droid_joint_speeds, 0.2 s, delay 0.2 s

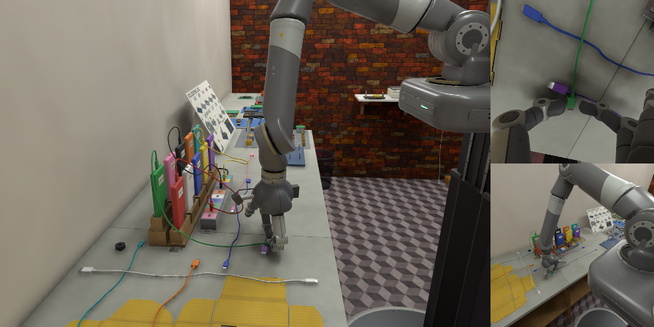R joints 8 63 25 111 116 -32 -20, 514 101 814, 1 -7 -100, 22 -97 7, 21, tips 0 -23 158, 30 125 157, 0 21 160, -30 125 157. Torso joints 911. Base. Camera 583 951 1338, 0 -94 -34, -100 1 -1

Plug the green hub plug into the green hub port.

[0.00, 0.01, -0.01, -0.01, -0.01, 0.01, 0.00, 0.85, 0.000, 0.000, 0.000, 0.000, 0.000, 0.000, 0.000, 0.000, 0.000, 0.000, 0.000, 0.000, 0.000, 0.000, 0.000, 0.00]
